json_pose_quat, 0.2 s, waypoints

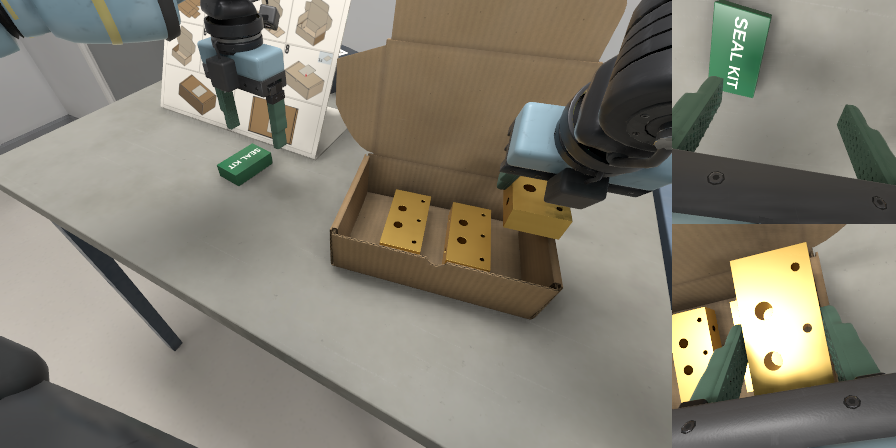R 554 -96 134, 56 -1 -83, -1 -100 1, 55. L 601 292 102, -1 0 -100, -27 -96 1, 90. Base. Head 19 47. Camera 214 26 371, 64 22 -73, 32 -95 0
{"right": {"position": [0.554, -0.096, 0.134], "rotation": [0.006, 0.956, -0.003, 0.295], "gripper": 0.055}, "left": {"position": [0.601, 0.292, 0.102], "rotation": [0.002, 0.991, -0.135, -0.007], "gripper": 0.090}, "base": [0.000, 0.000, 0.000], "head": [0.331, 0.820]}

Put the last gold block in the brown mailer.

{"right": {"position": [0.553, -0.058, 0.104], "rotation": [0.005, 0.955, 0.001, 0.295], "gripper": 0.045}, "left": {"position": [0.616, 0.335, 0.092], "rotation": [-0.003, 0.988, -0.152, -0.004]}, "base": [0.000, 0.000, 0.001], "head": [0.329, 0.820]}
